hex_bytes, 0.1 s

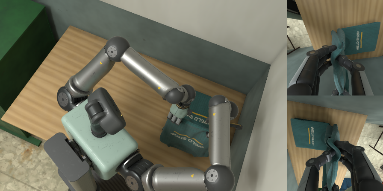R 394 1279 492, 0 100 -1, -18 0 -98, 5, tips 0 -8 143, 23 7 145, 0 15 147, -23 8 145. L 231 1281 562, 0 100 -1, 61 1 80, 3, tips 0 7 143, 23 -5 145, 0 -13 147, -23 -6 145. Base. Camera 1671, 5 88 46, 100 -6 0

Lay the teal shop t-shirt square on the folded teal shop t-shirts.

7FB7F980180B7F57D2FEC8008008008008008008008008008008008008058068027FA80D823FFF800800800800800800800800800800800800800800800
